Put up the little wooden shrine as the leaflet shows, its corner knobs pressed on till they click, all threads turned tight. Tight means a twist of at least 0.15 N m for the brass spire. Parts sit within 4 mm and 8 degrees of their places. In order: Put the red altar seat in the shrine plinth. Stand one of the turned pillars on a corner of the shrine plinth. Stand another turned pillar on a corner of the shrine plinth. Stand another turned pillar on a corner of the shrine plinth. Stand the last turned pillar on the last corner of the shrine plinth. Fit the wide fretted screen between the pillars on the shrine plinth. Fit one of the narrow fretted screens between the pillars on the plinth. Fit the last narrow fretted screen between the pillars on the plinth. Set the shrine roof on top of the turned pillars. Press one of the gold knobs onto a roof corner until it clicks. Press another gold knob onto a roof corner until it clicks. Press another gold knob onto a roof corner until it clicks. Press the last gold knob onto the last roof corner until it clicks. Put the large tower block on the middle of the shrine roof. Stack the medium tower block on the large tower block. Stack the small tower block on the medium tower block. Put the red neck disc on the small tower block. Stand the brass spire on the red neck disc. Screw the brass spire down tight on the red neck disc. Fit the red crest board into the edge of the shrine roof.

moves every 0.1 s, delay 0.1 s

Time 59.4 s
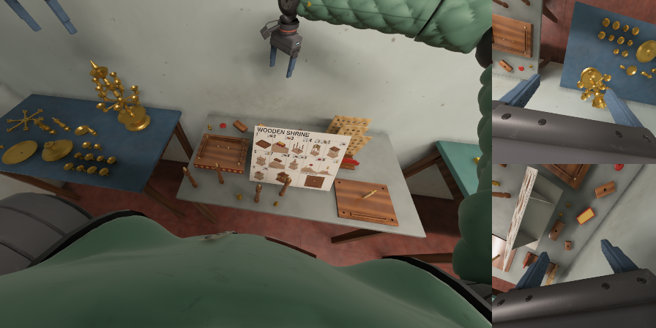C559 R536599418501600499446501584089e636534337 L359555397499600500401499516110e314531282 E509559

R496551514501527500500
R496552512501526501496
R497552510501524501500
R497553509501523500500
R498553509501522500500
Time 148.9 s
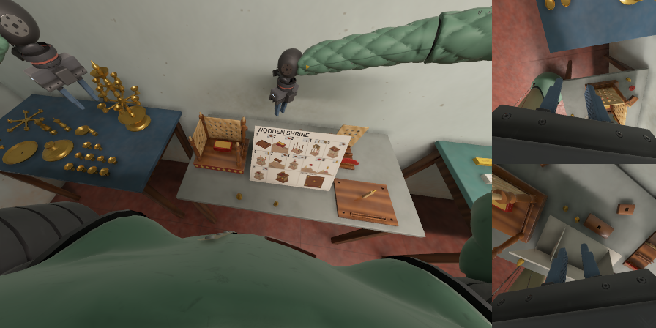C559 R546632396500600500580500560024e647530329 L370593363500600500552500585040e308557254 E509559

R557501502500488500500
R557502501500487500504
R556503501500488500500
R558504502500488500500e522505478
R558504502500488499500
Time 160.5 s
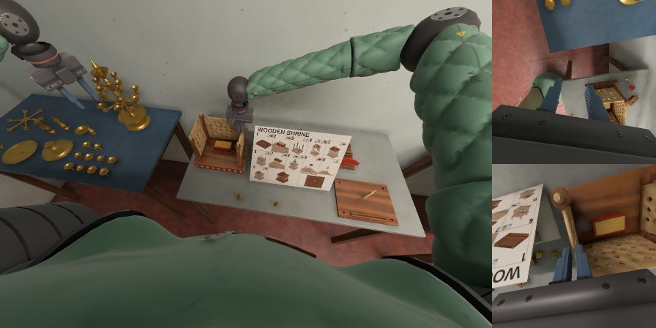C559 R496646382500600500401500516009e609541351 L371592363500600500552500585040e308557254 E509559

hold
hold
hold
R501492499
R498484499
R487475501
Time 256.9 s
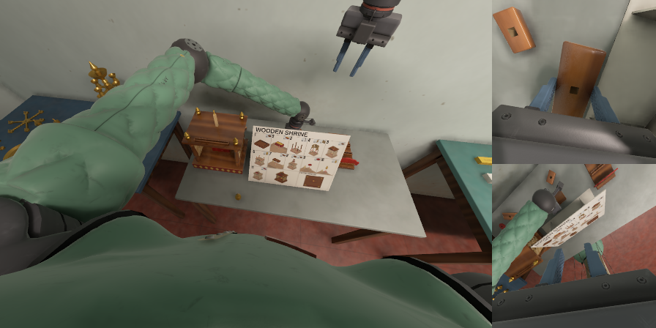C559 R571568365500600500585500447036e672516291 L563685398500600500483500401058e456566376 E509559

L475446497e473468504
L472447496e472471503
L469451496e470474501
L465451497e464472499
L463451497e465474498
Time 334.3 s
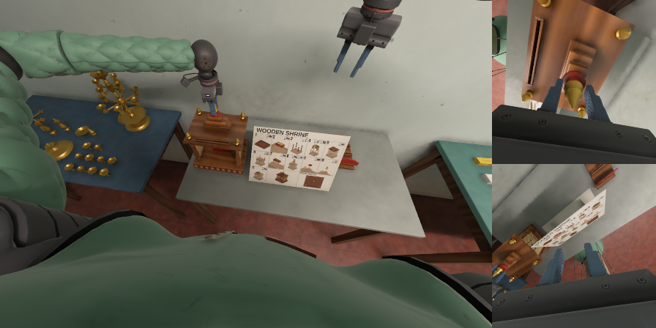C559 R572569366500600500585500447036e674517291 L468625389500600500485500599038e351548344 E509559

L501497500500446500500e503503504
L500499499500445500500
L500499499500445500500e503503504
L500498499500446500500
L500498499500445500500e504502504
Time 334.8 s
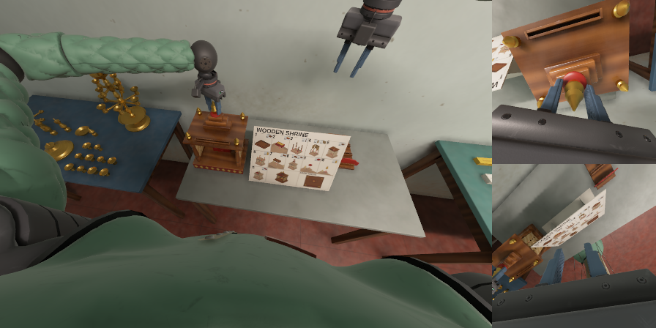C559 R572568366500600500585500447036e674517291 L468624389500600500410500543038e351548344 E509559

L500498498500445500500
L500498499500446500500
L500498499500447500500e504503504
L500499499500446500500
L500499498500446500500
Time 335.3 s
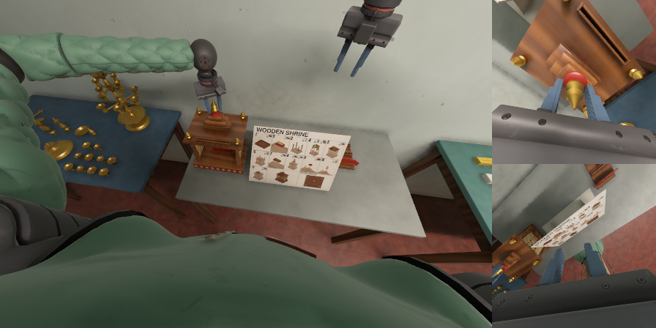C559 R572568366500600500585500447036e674517291 L468623389500600500410500456038e351549343 E509559

L500499499500445500500e505505504
L500499499500446500500
L500498499500450500500e506501505
L500499498500468500500
L500498499500488500500
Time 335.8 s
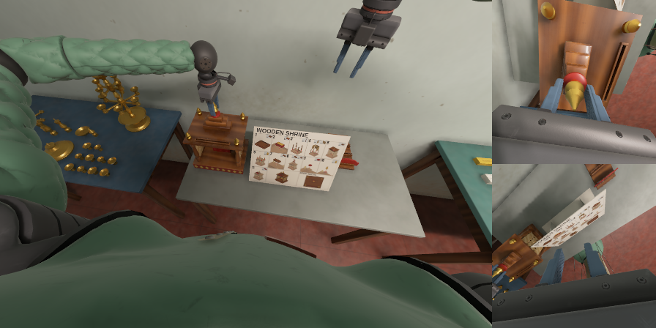C559 R572569366500600500585500447036e674517291 L468624389500600500484500401038e351550343 E509559

L500498499500498500500
L500499498500500500462
L500499498
hold
hold
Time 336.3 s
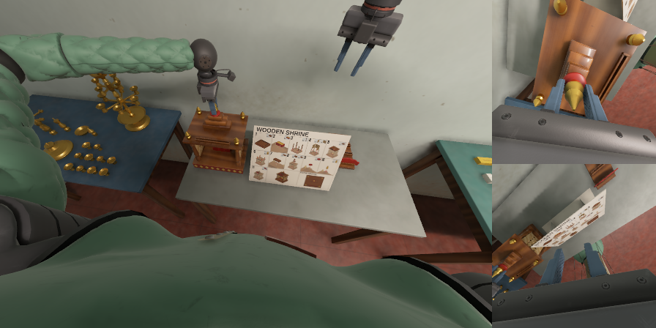C559 R572568366500600500585500447036e674516291 L468623389500600500495500400030e351550343 E509559

hold
hold
L500499499500522500500
L500499499500543500500
L500499499501553500500e504498504
L500499499501555500500
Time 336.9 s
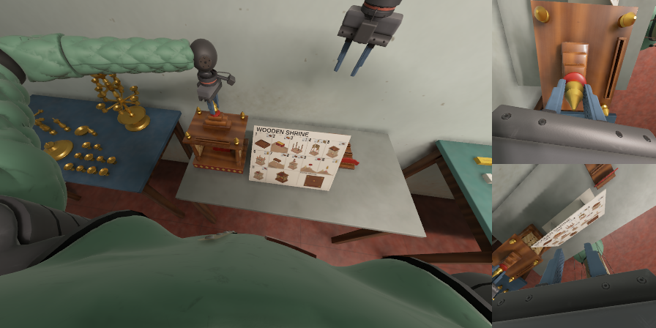C559 R572568366500600500585500447036e674516291 L468623389500600500448500415030e351549343 E509559

L500499499500553500500
L500499499500554500500e504500504
L500499499500555500500
L500499499500554500500e505498505
L500499499500554500500
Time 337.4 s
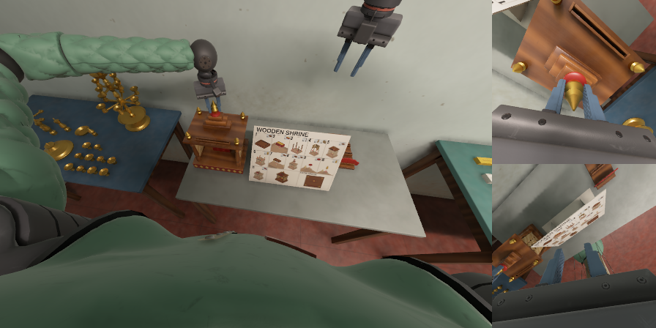C559 R572568366500600500585500447036e674517291 L468624389500600500400500496030e351548344 E509559

L500499499500553500500
L500499499500555500500e505501505
L500499499500554499500
Re497501505 L501499499500554499500e505498504
L501499499500554499500
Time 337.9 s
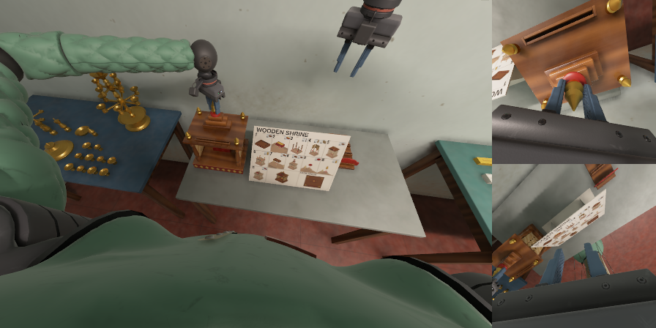C559 R572568366500600500585500447036e674517291 L468624389500600499441500581030e351548344 E509559

L500499499500554500500e506500505
L500499498500554500500
L501499499500554500500e505499505
Re498504506 L501499499500555500500
L500499499500554499500e505499504
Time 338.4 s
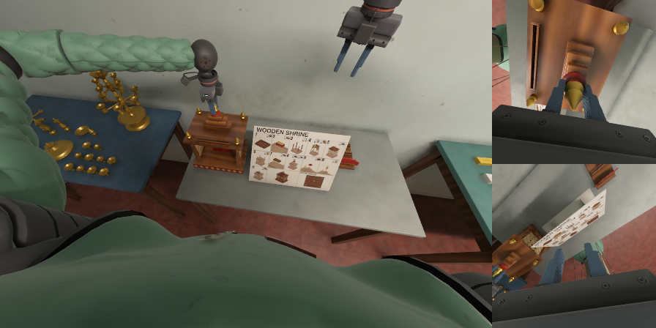C559 R572569366500600500585500447036e674517291 L468624389499600499524501597030e351547344 E509559

L500499498500554499500
L500499499501555500500e505498504
L500499499501555500500
L500499499500555500500
L501499499500555499500e504499504
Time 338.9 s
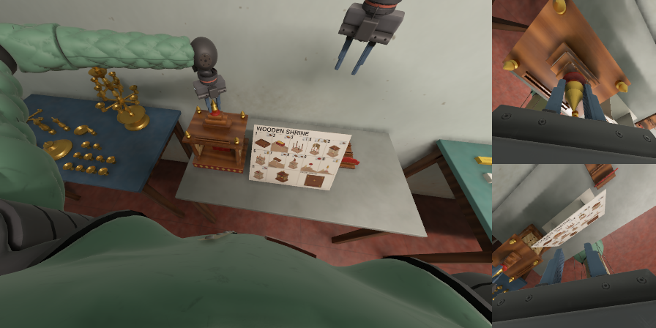C559 R572567366500600500585500447036e674516291 L467622390499600500597501523030e352544344 E509559

L500499498500553499500
L500499498500553500500
L500499498500554500500e505503504
L500499499500550500510
L500499499500533500508
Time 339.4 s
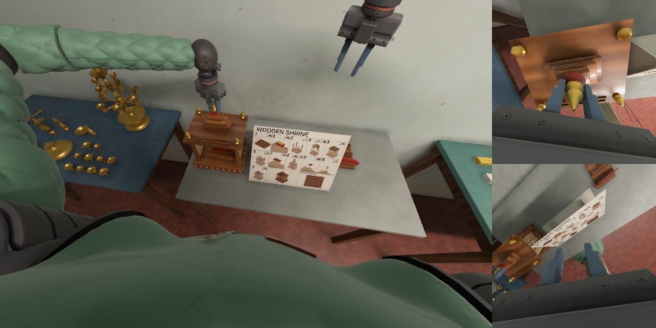C559 R572567366500600500585500447036e674516291 L468623389499600500580501441030e352543344 E509559

Le504500504
hold
L500498498500496500500
L500499498500478500500
L500498499500458500500e504501504
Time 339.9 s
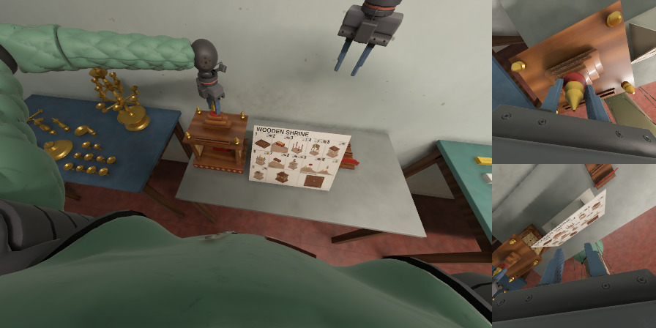C559 R572568366500600500585500447036e674517291 L468623389499600500571501430038e352544344 E509559

L500498499500449500500
L500499499500446500500
L500500498500446500500e505505504
L500498499500446500500
L500498499500446500500
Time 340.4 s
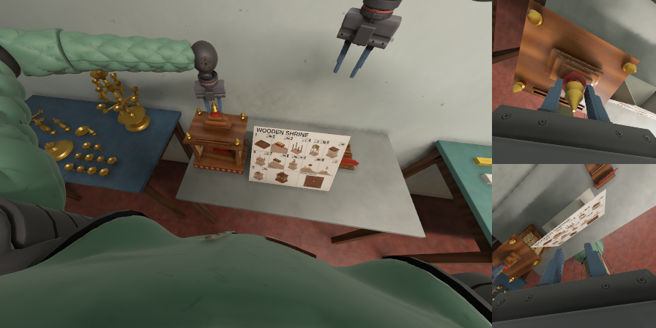C559 R572569366500600500585500447036e674517291 L468624389500600500599500515038e352546344 E509559

L500499498500445501500e504503504
L500499498500446501500
L501498499500446500500e504503504
L500498499500446500500
Re498501505 L500498499500446500500e504502504
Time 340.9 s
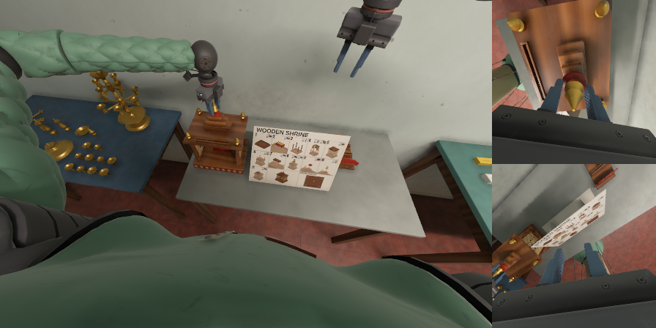C559 R572569366500600500585500447036e674517291 L468625389500600499533501595038e351548344 E509559

L500500498500446500500
L500498499500446500500
L500499499500445500500e504504504
L500499499500446500500
L500498499500447500500e504503505
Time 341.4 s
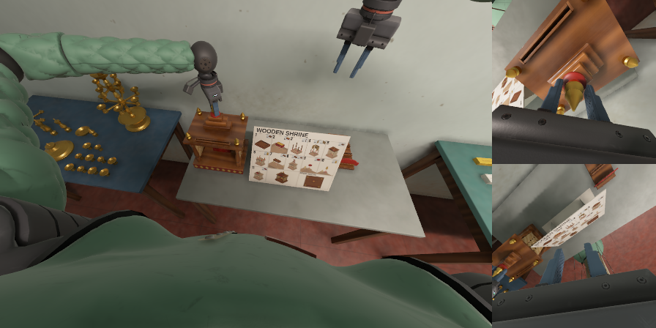C559 R572569366500600500585500447036e674517291 L468625389500600500447500585038e351548344 E509559

L500498499500446500500
L500498499500445500500e504503504
L500499499500445500500
L500499499500446500500e506502505
L500499499500447500500
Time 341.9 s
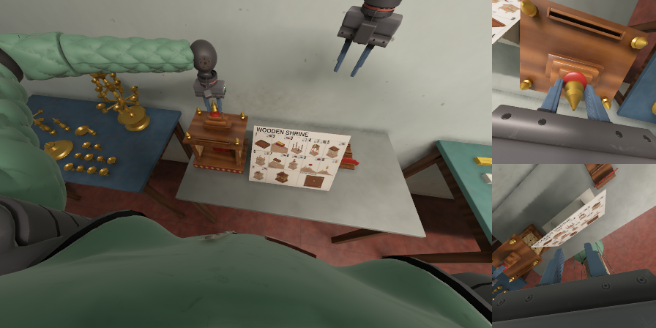C559 R572568366500600500585500447036e674517291 L468624389500600500400500494038e351548343 E509559

L500498499500447500500
L500498498500450500500e505505504
L500499498500468500500
L500499498500487500500
hold
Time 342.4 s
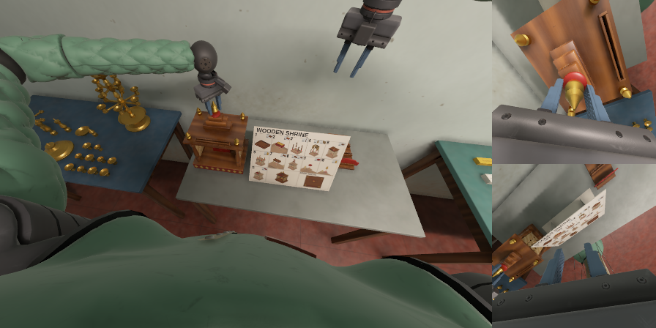C559 R572569366500600500585500447036e674517291 L468625389500600501426500433038e351550343 E509559

L500498499500500500462
hold
hold
hold
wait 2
L500500499500508500500
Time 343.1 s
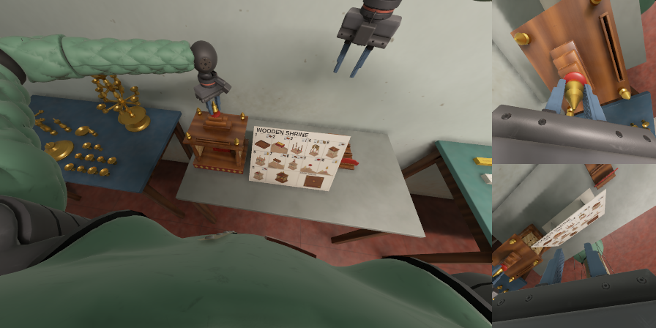C559 R572569366500600500585500447036e674517291 L468624389500600500426500433030e351550343 E509559

L500502499500523500500
L500504499500535500500
L500505499500539500500
L500505499500540500500
L500504499500540500500
